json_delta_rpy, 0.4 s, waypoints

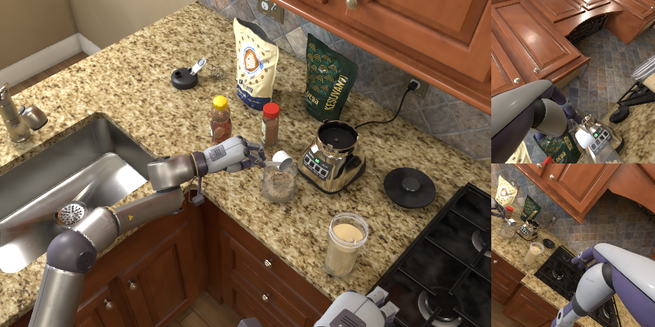R 335 -282 453, 17 -9 -98, 95 -25 19, 106, tips 16 -12 136, 28 115 137, 5 116 138, -18 116 134. L 781 63 203, 61 -50 -61, -40 47 -78, 0, tips 9 -49 135, 22 -51 136, 5 -58 139, -11 -28 71. Camera 12 -277 1176, 58 29 -76, 45 -89 1

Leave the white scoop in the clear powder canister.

{"left": {"position": {"x": 11.5, "y": -5.3, "z": -24.3}, "rotation": {"roll": 2.5, "pitch": 8.6, "yaw": 2.2}, "thumb": {"thumb_x": 11.0, "thumb_y": -25.9, "thumb_z": -12.0}, "index": {"index_x": -1.0, "index_y": 10.0, "index_z": -4.9}, "middle": {"middle_x": 0.0, "middle_y": 16.7, "middle_z": -9.9}, "ring": {"ring_x": 0.1, "ring_y": 0.3, "ring_z": 0.6}}}
